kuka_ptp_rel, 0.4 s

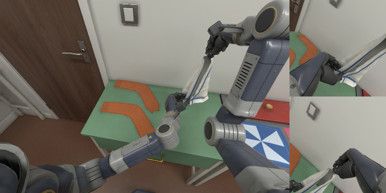R joints -5 66 1 96 6 -106 -4, 590 -136 1202, 31 6 -95, 93 20 31, 0, tips 15 39 125, 22 50 126, 4 49 125, -12 47 122, -28 49 109. L joints -4 20 -51 94 -46 -56 141, 543 -94 988, 65 -70 -27, -73 -68 0, 15, tips 15 -32 124, 21 -62 125, 4 -61 126, -12 -61 122, -28 -64 109. Torso joints 596. Base. Camera 111 15 1455, 65 13 -75, 19 -98 0

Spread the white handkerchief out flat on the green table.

L: PTP_REL {A1 -0.21, A2 0.20, A3 0.05, A4 0.08, A5 0.15, A6 -0.29, A7 -0.09}
L: GRIP(1.6)
L: SET_thumb({thumb_x 0.2, thumb_y -5.3, thumb_z 0.1})
L: SET_index({index_x 0.0, index_y 8.5, index_z 0.2})
L: SET_middle({middle_x 0.0, middle_y 7.9, middle_z 0.1})
L: SET_ring({ring_x -0.1, ring_y 9.0, ring_z 0.2})
L: SET_little({little_x 0.7, little_y 8.8, little_z 0.1})
